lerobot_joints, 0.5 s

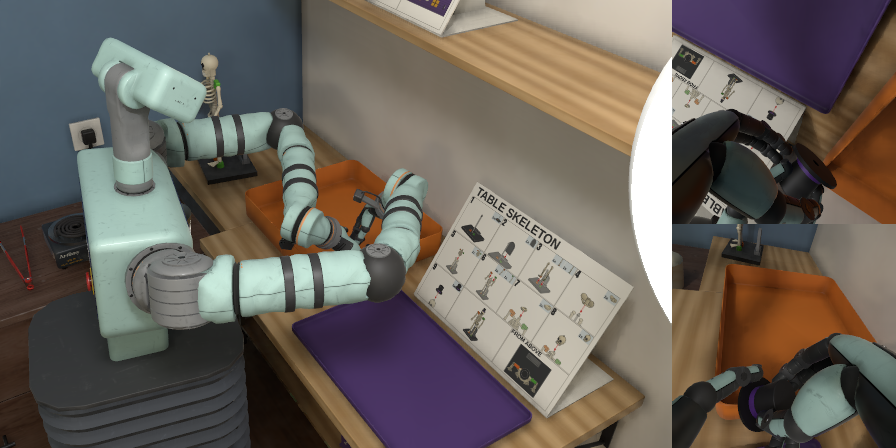R joints 89 35 -76 78 -80 71 157, 463 43 180, -47 4 -88, 38 91 -16, 23, tips 12 22 105, 17 58 105, 3 58 105. L joints 93 24 -85 111 92 -136 63, 454 33 180, 56 76 -34, -53 64 55, 47, tips 13 -10 105, 18 -69 105, 4 -70 106. Torso joints 293. Base. Camera -21 -1072 1059, 30 76 -57, 94 -35 2
{"right_j1.pos": 89.4, "right_j2.pos": 34.6, "right_j3.pos": -76.4, "right_j4.pos": 77.8, "right_j5.pos": -80.4, "right_j6.pos": 70.9, "right_j7.pos": 156.6, "right_grip.pos": 29, "right_thumb_x.pos": 12.2, "right_thumb_y.pos": 21.9, "right_thumb_z.pos": 104.6, "right_index_x.pos": 17.3, "right_index_y.pos": 57.9, "right_index_z.pos": 105.2, "right_middle_x.pos": 3.2, "right_middle_y.pos": 57.6, "right_middle_z.pos": 105.1, "left_j1.pos": 92.6, "left_j2.pos": 24.2, "left_j3.pos": -85.1, "left_j4.pos": 111.2, "left_j5.pos": 91.5, "left_j6.pos": -136.3, "left_j7.pos": 63.3, "left_grip.pos": 58, "left_thumb_x.pos": 12.8, "left_thumb_y.pos": -9.7, "left_thumb_z.pos": 104.5, "left_index_x.pos": 18.0, "left_index_y.pos": -68.9, "left_index_z.pos": 105.5, "left_middle_x.pos": 3.7, "left_middle_y.pos": -69.7, "left_middle_z.pos": 105.7, "t1.pos": 293.2, "forward.pos": 0.0, "left.pos": 0.0, "turn_left.pos": 0.0}

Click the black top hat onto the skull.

{"right_j1.pos": 89.3, "right_j2.pos": 34.4, "right_j3.pos": -76.5, "right_j4.pos": 77.7, "right_j5.pos": -80.4, "right_j6.pos": 70.9, "right_j7.pos": 156.4, "right_grip.pos": 10, "right_thumb_x.pos": 13.2, "right_thumb_y.pos": 37.8, "right_thumb_z.pos": 100.5, "right_index_x.pos": 16.9, "right_index_y.pos": 47.2, "right_index_z.pos": 102.3, "right_middle_x.pos": 3.6, "right_middle_y.pos": 52.1, "right_middle_z.pos": 103.3, "left_j1.pos": 91.3, "left_j2.pos": 25.2, "left_j3.pos": -84.9, "left_j4.pos": 111.4, "left_j5.pos": 89.7, "left_j6.pos": -135.8, "left_j7.pos": 61.9, "left_grip.pos": 50, "left_thumb_x.pos": 12.8, "left_thumb_y.pos": -13.7, "left_thumb_z.pos": 104.5, "left_index_x.pos": 18.0, "left_index_y.pos": -64.9, "left_index_z.pos": 105.5, "left_middle_x.pos": 3.7, "left_middle_y.pos": -65.2, "left_middle_z.pos": 105.7, "t1.pos": 294.1, "forward.pos": 0.0, "left.pos": -0.3, "turn_left.pos": 0.0}
